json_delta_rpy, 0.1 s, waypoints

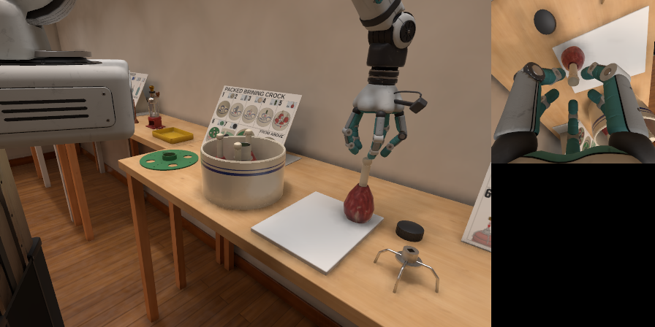R 679 48 1062, 0 0 -100, -62 79 0, 51, tips 0 -33 147, 32 -10 147, 20 28 146, -20 27 147, -31 -10 147. Base. Camera 170 -446 1269, 34 87 -36, 93 -36 2

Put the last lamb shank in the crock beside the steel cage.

{"arm": {"position": {"x": 0.4, "y": 0.0, "z": -16.6}, "rotation": {"roll": 0.0, "pitch": 0.1, "yaw": 0.0}, "grip": 0.24, "thumb": {"thumb_x": 0.0, "thumb_y": 7.6, "thumb_z": 0.0}, "index": {"index_x": -8.0, "index_y": 2.9, "index_z": -0.1}, "middle": {"middle_x": -4.6, "middle_y": -6.7, "middle_z": -0.1}, "ring": {"ring_x": 5.1, "ring_y": -6.6, "ring_z": -0.1}, "little": {"little_x": 8.0, "little_y": 2.7, "little_z": -0.1}}, "base": {"forward": 0.1, "left": 0.3, "turn_left": 0.0}}
